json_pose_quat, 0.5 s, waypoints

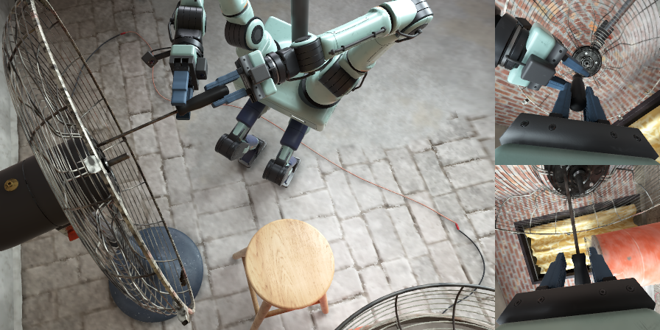R 441 -23 1069, 87 49 -1, -2 1 -100, 45. L 381 19 1068, 85 -53 -2, 45 74 -49, 26. Camera 762 321 1775, -36 -21 -91, -51 86 1
{"right": {"position": [0.441, -0.023, 1.069], "rotation": [0.610, -0.610, 0.366, -0.350], "gripper": 0.045}, "left": {"position": [0.381, 0.019, 1.068], "rotation": [0.601, 0.015, 0.715, -0.357], "gripper": 0.026}}

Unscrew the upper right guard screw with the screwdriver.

{"right": {"position": [0.481, -0.047, 1.067], "rotation": [0.585, -0.584, 0.406, -0.390]}, "left": {"position": [0.380, 0.016, 1.070], "rotation": [0.293, -0.395, 0.597, -0.634], "gripper": 0.000}}
